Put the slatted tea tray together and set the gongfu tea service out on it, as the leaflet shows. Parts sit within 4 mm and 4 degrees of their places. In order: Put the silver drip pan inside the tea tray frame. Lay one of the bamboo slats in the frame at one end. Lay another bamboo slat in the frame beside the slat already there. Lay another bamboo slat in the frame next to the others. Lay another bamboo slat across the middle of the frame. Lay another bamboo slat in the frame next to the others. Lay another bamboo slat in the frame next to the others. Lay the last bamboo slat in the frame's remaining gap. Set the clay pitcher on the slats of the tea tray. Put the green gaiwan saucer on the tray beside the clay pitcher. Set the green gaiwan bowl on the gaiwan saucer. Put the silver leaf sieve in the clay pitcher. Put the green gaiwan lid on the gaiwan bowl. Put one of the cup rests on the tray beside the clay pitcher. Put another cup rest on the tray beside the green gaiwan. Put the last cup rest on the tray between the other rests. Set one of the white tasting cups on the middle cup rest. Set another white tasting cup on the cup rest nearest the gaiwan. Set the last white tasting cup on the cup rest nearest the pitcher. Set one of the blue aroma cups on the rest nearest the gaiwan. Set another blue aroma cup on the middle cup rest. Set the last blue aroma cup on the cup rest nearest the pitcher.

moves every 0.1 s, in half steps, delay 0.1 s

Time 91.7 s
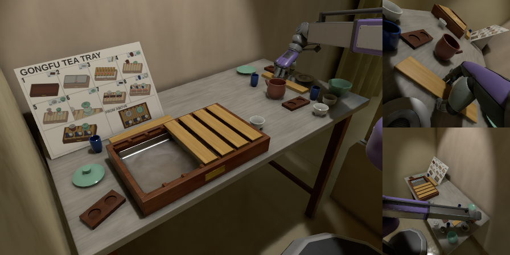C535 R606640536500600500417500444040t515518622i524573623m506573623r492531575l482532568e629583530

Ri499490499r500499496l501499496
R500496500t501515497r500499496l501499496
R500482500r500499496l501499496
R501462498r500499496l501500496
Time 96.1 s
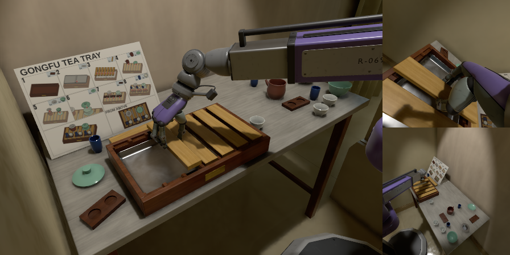C535 R483621404501600500417500444039t515518622i523572623m507572623r492529565l483531557e527566414

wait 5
Rt500516497i500492499m499492498r500500498
hold
hold
R502508501
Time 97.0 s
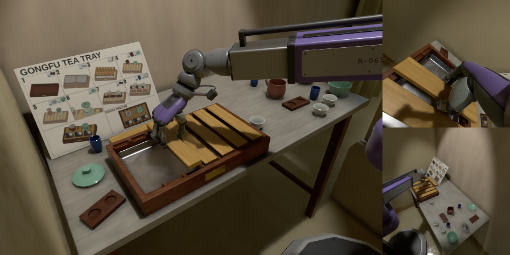C535 R483621404501600500417500444039t514518622i524572623m506572623r492529564l483531557e527566414

R500518503498502499500
R500522503
R502520501
R503514500
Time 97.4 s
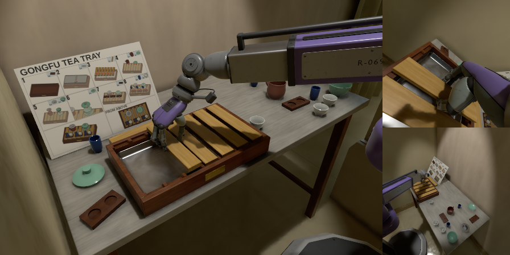C535 R483624404501600499417500445039t514518622i524572623m506572623r492529564l483531557e527569414

R503510500
hold
hold
hold
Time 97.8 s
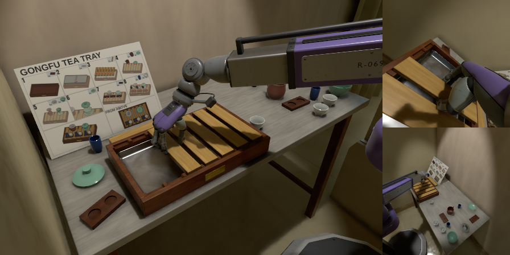C535 R483627404501600499417500445039t514518622i524572623m506572623r492529564l483531557e527571414

Rt500499500i500505500m500504500r500500501l502500500
Rt500499500r500500501
Rt500501500i500506500m501503499r500500499
R502500501i501504500m501504499r500500499
Ri500501500m500503500
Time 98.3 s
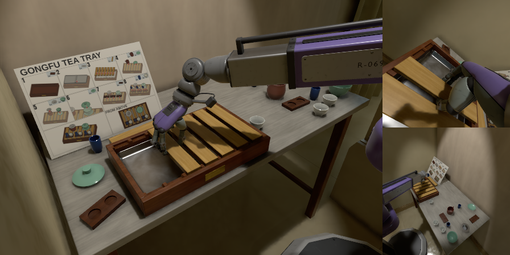C535 R483627404501600499417500445044t515518622i524577623m506576623r492529565l484531557e527571414

Ri500499500
hold
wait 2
R502494501
R502486501
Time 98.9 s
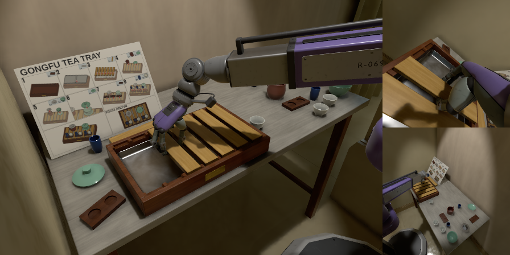C535 R483627404501600499417501445045t515518622i524577623m506579623r493529565l484531556e527571414

R503478500
R503474500
R501482498i499500500
Ri498501500m499500500
